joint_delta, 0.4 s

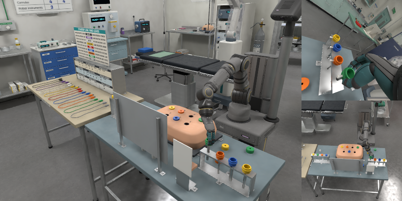R joints -13 21 -13 92 42 45 -67, 550 107 165, 1 0 -100, 71 71 0, 31, tips 13 17 105, 20 60 105, 5 61 105. Torso joints 471. Base. Camera 1308 581 757, -60 -69 -40, -74 67 -4

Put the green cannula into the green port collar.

R511395474514444590538485t501517496i499491498m500491497
